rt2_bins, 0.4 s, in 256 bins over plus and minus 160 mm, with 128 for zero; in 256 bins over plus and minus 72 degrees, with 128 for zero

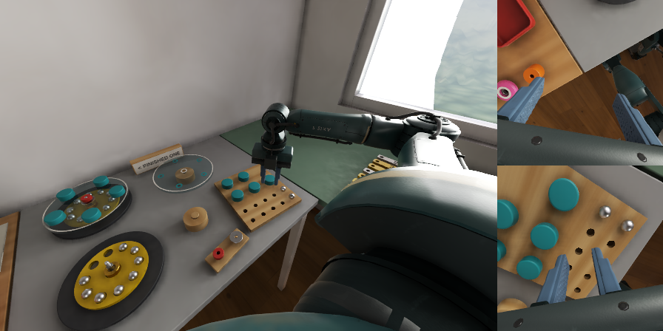R 387 -396 90, 1 0 -100, -80 -59 0, 30. L 300 240 185, 0 0 -100, -69 -72 1, 88. Base. Head -41 38. Camera 95 -56 489, 60 -52 -61, -65 -76 0

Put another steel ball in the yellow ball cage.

0 116 86 109 128 128 128 185 128 128 128 128 128 128 50 128 128 128 128 128
